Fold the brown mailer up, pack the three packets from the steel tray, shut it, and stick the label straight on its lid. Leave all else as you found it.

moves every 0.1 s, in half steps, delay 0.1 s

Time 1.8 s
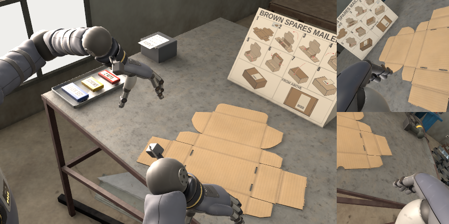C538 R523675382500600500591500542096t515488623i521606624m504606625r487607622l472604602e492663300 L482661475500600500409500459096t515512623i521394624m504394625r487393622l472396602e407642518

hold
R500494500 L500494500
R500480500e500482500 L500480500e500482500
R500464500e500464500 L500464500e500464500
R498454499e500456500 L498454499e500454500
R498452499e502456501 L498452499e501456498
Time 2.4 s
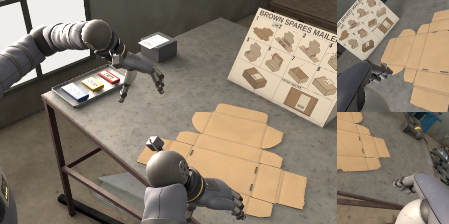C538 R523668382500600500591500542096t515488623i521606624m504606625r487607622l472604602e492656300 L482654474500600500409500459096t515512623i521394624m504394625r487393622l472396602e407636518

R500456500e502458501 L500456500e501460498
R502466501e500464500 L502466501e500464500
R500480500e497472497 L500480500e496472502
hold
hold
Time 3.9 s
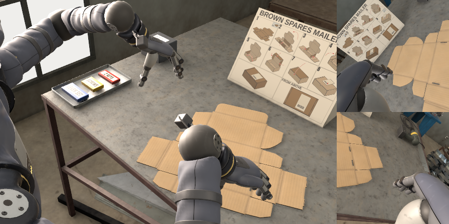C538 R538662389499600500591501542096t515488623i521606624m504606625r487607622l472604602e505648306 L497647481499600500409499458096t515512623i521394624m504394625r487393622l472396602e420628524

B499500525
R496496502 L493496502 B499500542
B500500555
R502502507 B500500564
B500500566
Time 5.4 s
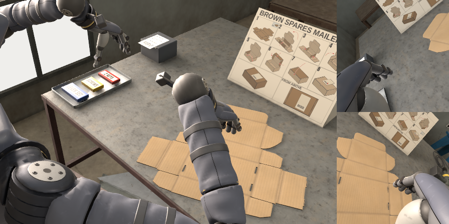C538 R528661436500600500572500570096t515488623i521606624m504606625r487607622l472604602e527648347 L459646509500600500428500430096t515512623i521394624m504394625r487393622l472396602e373628524

hold
hold
Lt511493502i500495498m500498500
Lt542468499i502485493m500490498r499495498l499499499
Lt559437483i504470481m500476494r498486495l496494496
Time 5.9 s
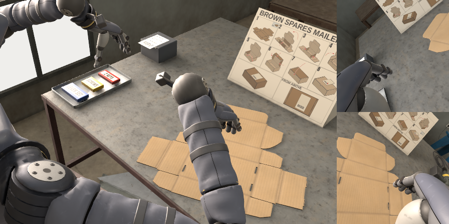C538 R528661436500600500572500570096t515488623i521606624m504606625r487607622l472604602e527648347 L459646509500600500428500430096t530504625i521389622m504391625r487392621l472396602e373628524

Lt545415463i505471479m500462483r496472485l492487489
Lt502413453i504476479m500465480r496470480l490485487
Lt484443466i502489488m500483488l492487487
Lt483475485i501497497m500492492r499493494l495492492
Lt490494498i501500500m501502501
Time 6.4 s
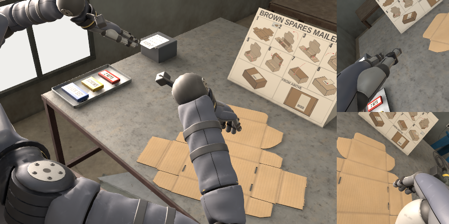C538 R528661436500600500572500570096t515488623i521606624m504606625r487607622l472604602e527648347 L459646509500600500428500430030t563400576i526359600m504350606r483358601l462381590e373628524

Lt493504508i502509509m501539520r501521515l499499499
Lt489512514i502520516m501593509r504567518l504535517
Lt482519516i502522516m501603464r507598483l514575503
Lt479518511i501517511m501568443r506578447l516579469
Lt483511505i500511506r504536441l507547451
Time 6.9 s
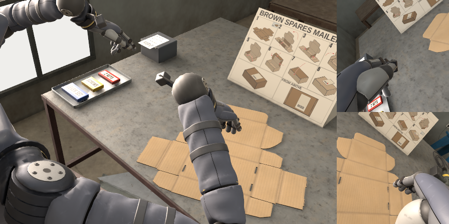C538 R528661436500600500572500570096t515488623i521606624m504606625r487607622l472604602e527648347 L459646509500600500428500430000t541416593i529381618m505459584r489458592l473452592e373628524

Lt492503499i500509504r501505468l504512465
Lt498502501m500500493l504499489
Lt500502501m500499495r500500497l502499495
Rt511507502i500505498m500502500 Lm500499496
Rt543533499i502515493m500510498r499506498l499501499 Lt500502500l500500498
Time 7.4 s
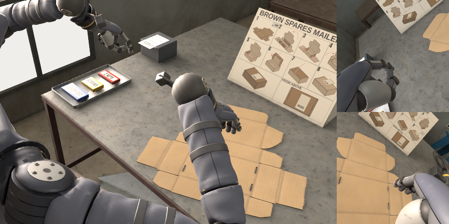C538 R528661436500600500572500570096t517489624i521607624m504607625r487607622l472604602e527648347 L459646509500600500428500430000t533421595i529390622m506460565r490463559l478463555e373628524

Rt559563483i504530481m500524494r498514495l496506496 Ll500499499
Rt545585463i505529479m500538483r497528485l492513489
Rt501586453i504524478m500535480r496529480l491515487
Rt484556467i502511488m501517488r497521484l492513487
Rt483525485i501503496m501508492r498507494l495508492
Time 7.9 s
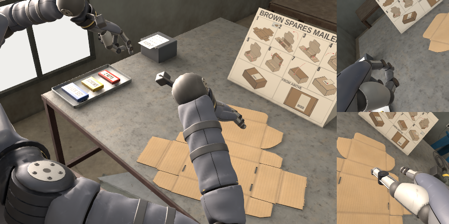C538 R528661436500600500572500570036t567595579i526641600m504650606r483640602l463616593e527648347 L459646509500600500428500430000t533422594i529390622m506460564r490463559l478462554e373628524

Rt490506499i501501499m500498502
Rt493496507i502492508m500461520r501483512l499501499
Rt489489513i502481515m500407509r504431517l504465517
Rt482482515i502475517m501396463r507400482l514425503
Rt479485510i501483510m501432442r506418449l516422469
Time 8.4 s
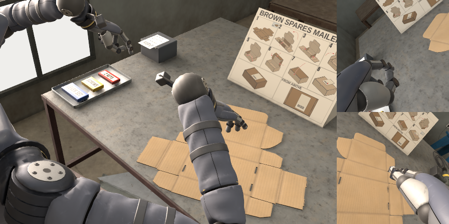C538 R528661436500600500572500570000t549590590i529622616m505560613r487573617l471584605e527648347 L459646509500600500428500430000t533422594i529390622m506460564r490463559l478462554e373628524

Rt484489504i500490505r503465441l507453450
Rt493495500i500494503l505488466
Rt498497501i500495502m500500493l503501487
Rt499497501m500501495l501501496
R503498503l501501498
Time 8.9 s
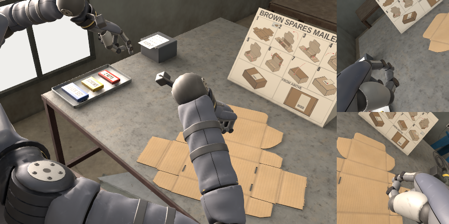C538 R528661436500600500572500570000t533579594i529610621m505539566r490538559l478537556e527648347 L459646509500600500428500430000t533422594i529390622m506460564r490463559l478462554e373628524

R512496510503496500500l501501498
R526492519504490498500e498516514
R543488529507486498500e497524521
R559486538510484498500e496528526
R575488539512482495500e494534532
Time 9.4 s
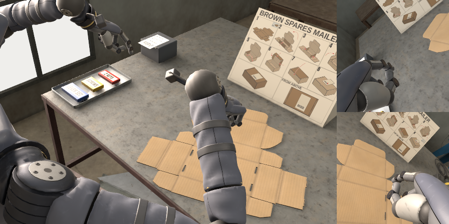C538 R537658442501600505565496576000t532578594i529610621m505540564r490538558l478538554e526652352 L459646509500600500428500430000t533422594i529390622m506460564r490463559l478462554e373627524

R588498536514482493500e491540535
R601510530512484492500e488544535
R609528520512484492500e483550535
R610550510511486491500e478554534
R606570499509490489500e475554532
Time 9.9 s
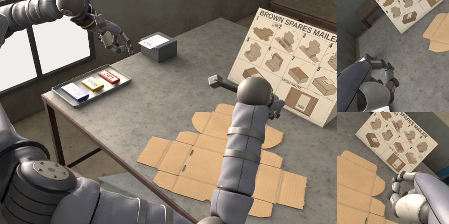C538 R565663449505599516551484584000t532578594i529610621m505540564r490538558l478538554e523664362 L459646509500600500428500430000t533422594i529390622m506460564r490463559l478462554e373628524

R597586492505492491500e474552527
R580598484504494493500e473548525
R562600480502496494500e476542519
R545592481498496496500e477534514
R530574484e481526513
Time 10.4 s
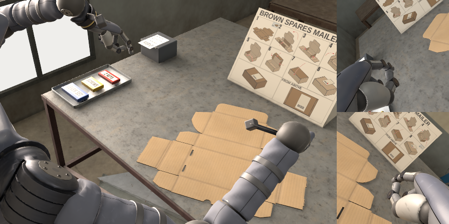C538 R585688446508598519545480587000t532578594i529610621m505540564r490538558l478538554e516676368 L459646509500600500428500430000t533422594i529390622m506460564r490463559l478462554e373628524

R516548490e486518507
R507522495500500497500e493508502
hold
hold
hold
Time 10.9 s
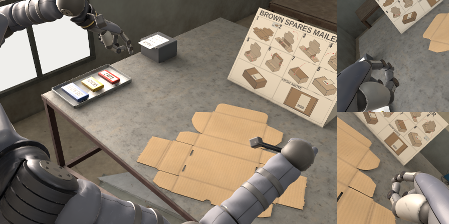C538 R587695444509598518544479587000t532578594i529610621m505540564r490538558l478538554e514678369 L459646509500600500428500430000t533422594i529390622m506460564r490463559l478462554e373627524

hold
L501502498500502500500
L508506497500506500500
L519516493499514502500e516522500
L532528491499524504500e528540498
L543540487500534503500e530552496
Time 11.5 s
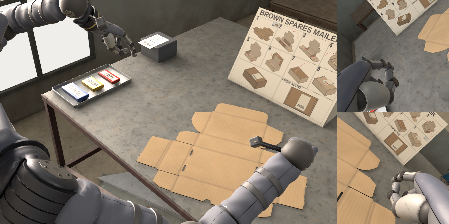C538 R587695444509598518544479587000t532578594i529610621m505540564r490538558l478538554e514678369 L463650507498600500421498438000t533422594i529390622m506460564r490463559l478462554e376632524

L551548484499540502500e536564492
L555556479498546499500e539578486
L557568477498548496500e537588479
L557574480500546494500e532594472
L553578482499544492500e529598464
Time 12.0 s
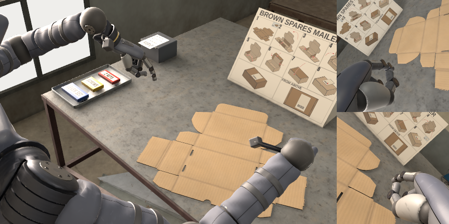C538 R587695444509598518544479587000t532578594i529610621m505540564r490538558l478538554e514678369 L478666502499600499403499476000t533422594i529390622m506460564r490463559l478462554e386653519

L547582482501540490500e520598459
L540582484502534489500e512592455
L530576486502528489500e508582454
L522568490501522490500e501570456
L517558493501516493500e500554463
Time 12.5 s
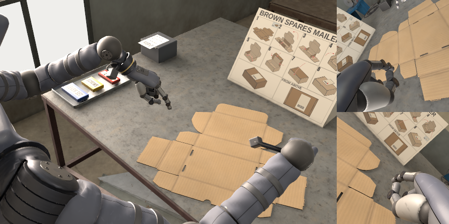C538 R587695444509598518544479587000t532578594i529610621m505540564r490538558l478538554e514678369 L488687498508600499401508506000t533422594i529390622m506460564r490463559l478462554e390677507

L510542495502510494500e498538472
L505524497501506496500e499522483
L501510498
hold
hold
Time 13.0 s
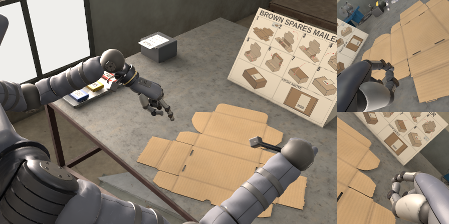C538 R587695444509598518544479587000t532578594i529610621m505540564r490538558l478538554e514678369 L490694498511599499401511512000t533422594i529390622m506460564r490463559l478462554e390682503

hold
R498524499 L500524500
R500550497 L500548497
R500558497 L500558497
R498552499 L500552500
R498544499 L498544499
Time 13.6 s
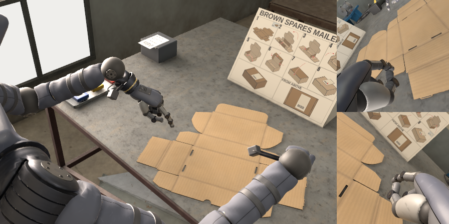C538 R587705444509598518544480587000t532578594i529610621m505540564r490538558l478538554e512682368 L490703497510599499401510512000t533422594i529390622m506460564r490463559l478462554e387686501

R498536499 L498536499
R500528500 L500530500
R500524500 L500524500
R498516499 L500514500
L500504500
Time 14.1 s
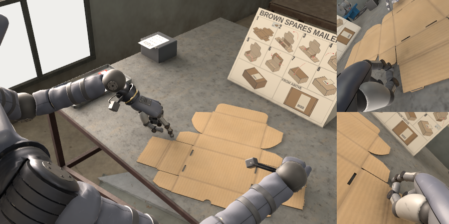C538 R587714444509598518544479587000t532578594i529610621m505540564r490538558l478538554e510684368 L490712497510599499401511512000t533422594i529390621m506460564r490463559l478462554e385689499

R500500500
hold
hold
R500504500i500499501 L500504500i499500500
R500508500 L500508500
hold
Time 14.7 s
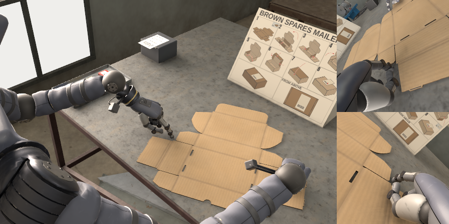C538 R587714444510598519544479587000t532578594i529611621m505540564r490538558l478538554e510684368 L490712497511599499401511512000t533422594i529389621m506460564r490463559l478462554e385689499

R500506500497500500500
Li500501500
Li500502500
hold
R498504499 L501502498
R494500498 L501500493i500503501
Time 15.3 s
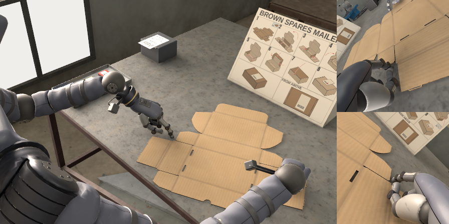C538 R587714443510598519544479587000t532578594i529611621m505540564r490538558l478538554e510684368 L490712497511599499401511512000t533422594i529390621m506460564r490463559l478462554e385689499

R491500495 L502500489
R488502492 L505500485i500503501
R491502495499496502500 L501502490i500503501
R496500499499490502500 L497502497
R496500505499488502500 L493502508i501503501
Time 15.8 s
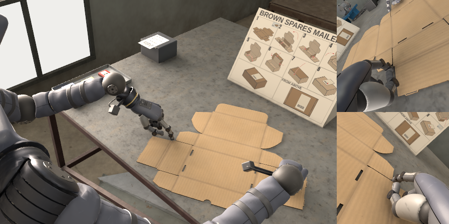C538 R585714442509598518541480589000t532578594i529612621m505540564r490538558l478538554e510685367 L490712495511599499401511512000t533422594i528391621m506460564r490463559l478462554e385689498

R491502508499488502500i500497500 L488502514
R487500509497486500500 L483502517500502503500i500503502
R482500508497486500500i501496501 L480502520502504501500
R479500506499486502500i501496501 L476502524500506500500i499502502
R475502505499484502500 L472502526499506502500i499502501
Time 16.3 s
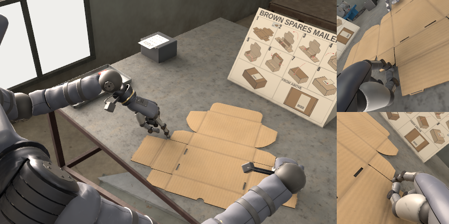C538 R581713444506598518531481593000t532578594i528610621m505540564r490538558l478538554e510684367 L486712499511599498402511515000t533422594i530390622m506460564r490463559l478462554e381688500

R471502506497484500500i501496501 L469502529500506503500i499502501
R468502507497484500500i501498501 L468502531502506501500
R465502507497484500500 L467502532500508500500
R462502504497482500500i502498501 L466502534500508500500i499503501
R459502504496482502500 L464502535500508503500
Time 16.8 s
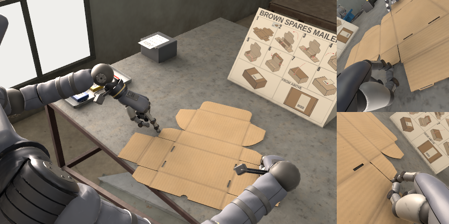C538 R572713446504598518516482597000t532578594i528609621m505540564r490538558l478538554e509686366 L477712507511599498403511521000t533422594i529389621m506460564r490463559l478462554e373686503

R458502503496482502500i501497501 L464502535500510503500
R458502503497482500500i501497501 L466502537500510500500
R456502502497482500500 L464502535500510500500
R455502503496482502500 L464500535502510501500
R453502502496482502500i501498501 L464502535500510503500
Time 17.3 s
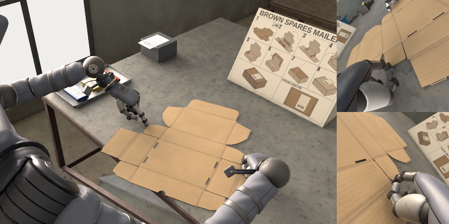C538 R560713446500599516500484599000t532578594i529608622m505540564r490538558l478538554e507688364 L467712517511599497405511530000t533422594i529389621m506460564r490463559l478462554e366683506

R453502502497480500500 L467502532499512502500
R455502500497480500500 L468502531500512500500
R457502500496482502500i501500501 L469502529502510501500
R459502499496482499500i501500500 L471502528502510501500i500502500
R460502497496482499500i501500500 L473502525502510501500
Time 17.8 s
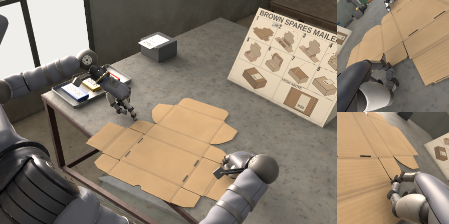C538 R548712447498599514483486598000t532578594i529609622m505540564r490538558l478538554e505690362 L459712525510599496409511540000t533422594i529390621m506460564r490463559l478462554e362680508

R462502499497482500500i501500500 L476502522499510502500i499503500
R466502497497482500500 L479500519499508502500
R469502497497482500500 L483500517502508501500i499504501
R473502495497482500500i501500500 L485500514502508501500i500504501
R478502494496484499500 L488502511500508500500i500504502
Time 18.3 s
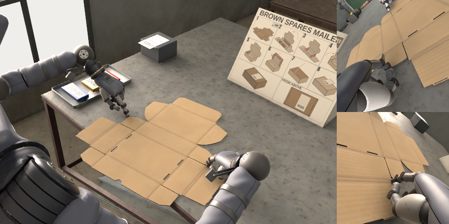C538 R539712446496599512467487594000t532578594i529611621m505540564r490538558l478538554e505690360 L453712530509599495412511547000t533422594i528391621m506460564r490463559l478462554e361678509

R484502491496484499500 L492502506500506500500i500504502
R488500492497484500500 L496502502502506501500
R494500492497486500500 Li500502501
R498502493498486499500i501498500 L500502497499504502500i501502501
R501502496498486499500 Li501501501
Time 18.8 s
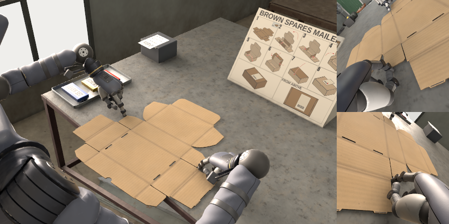C538 R536712443495599510455489588000t532578594i529612621m505540564r490538558l478538554e506689361 L452712530509599494415511551000t533422594i528391622m506460564r490463559l478462554e361678510

R501500498498488499500i501497501 L501502498502502501500
Ri501495501 L501502498502502501500
Ri500496502 Li501501500
Ri500496501 Li501500500
Ri500496502
Li501500500
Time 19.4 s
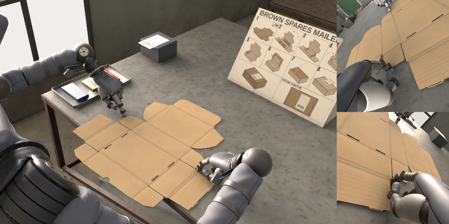C538 R536712443495599509450489586000t532578594i530610621m505540564r490538558l478538554e507688362 L452712530509599494415511552000t533422594i529391622m506460564r490463559l478462554e362678510

Ri499497501
R500498500 L501500498
R496480502498498499500i499497501 L503482497
R489462501498496499500 L507464492i501500499
R462462499501492496500i500501500 L520462480500502497500
R435476496502488494500i500502499 L534476463498502496500i500499500
R413488496504486493500i500502499 L547488446497504495500i499499500
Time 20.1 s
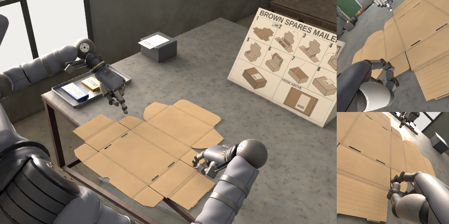C538 R528705443497600509445491583000t532578594i529608622m505540564r490538558l478538554e506689360 L456705526510599494416512553000t533422594i530391621m506460564r490463559l478462554e364677510

R405492497504484493500 L555494439497504495500
R400494496504482493500i500501500e471526485 L558498436497504495500
R398496496504482493500e469526489 L552498439497504495500
R398496496504482493500e472522492 L533498462
R399494497504482493500
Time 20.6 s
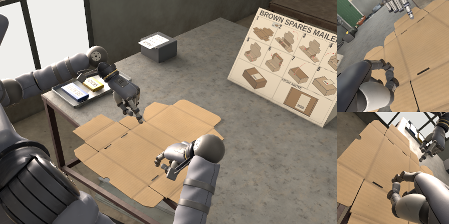C538 R502703442504599513432493573000t532578594i529610621m505540564r490538558l478538554e499695356 L470705511514599491419517556000t533422594i529390621m506460564r490463559l478462554e373681508

R399492497504484493500 L501500498
R399494497504484493500
R399496497502482494500 L500500500
R401496499502482494500
R411502505505486494500e470520522
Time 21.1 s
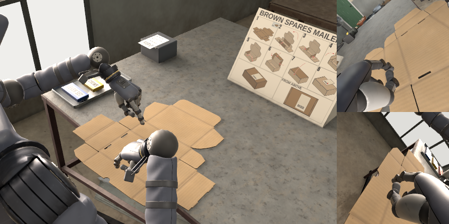C538 R474702442509598517420497561000t532578594i529610621m505540564r490538558l478538554e493700358 L470705510514599491419517555000t533422594i529390621m506460564r490463559l478462554e373681508

R420508513507488495500e468522522
R429514518505488497500e470518522
R438518520504490498500e473514522
R452522519504492498500e474514515
R464524517504494498500
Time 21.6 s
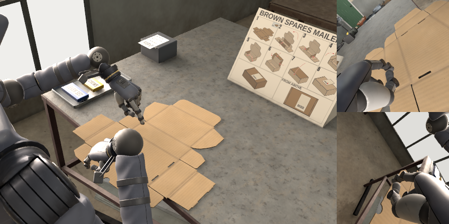C538 R456706447511597523415497552000t532578594i529610621m505540564r490538558l478538554e485704363 L470705510514599491419517555000t533422594i529390621m506460564r490463559l478462554e373681508

R477528514
R488530514
R500520516
R507506517
R508500515
